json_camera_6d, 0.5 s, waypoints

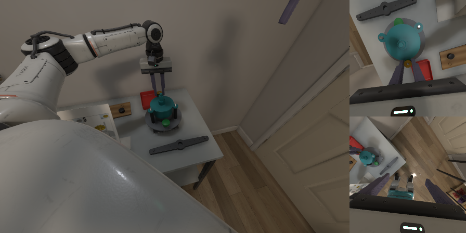R 237 -134 159, 0 67 74, 82 43 -38, 128. L -79 -123 602, 0 67 74, -99 11 -10, 27. Base. Head 35 48. Camera 1363, 0 -67 -74
{"right": {"position": [0.237, -0.134, 0.159], "rotation": [0.573, -0.609, 0.548, 0.820, 0.426, -0.383], "gripper": 0.128}, "left": {"position": [-0.079, -0.123, 0.602], "rotation": [0.153, 0.732, -0.664, -0.988, 0.115, -0.101], "gripper": 0.027}, "base": [0.000, 0.000, 0.000], "head": [0.610, 0.838]}

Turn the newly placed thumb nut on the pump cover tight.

{"right": {"position": [0.236, -0.135, 0.159], "rotation": [0.573, -0.609, 0.548, 0.820, 0.426, -0.384], "gripper": 0.128}, "left": {"position": [-0.079, -0.123, 0.603], "rotation": [-0.475, 0.657, -0.586, -0.880, -0.354, 0.316], "gripper": 0.037}, "base": [0.000, 0.000, 0.000], "head": [0.609, 0.837]}
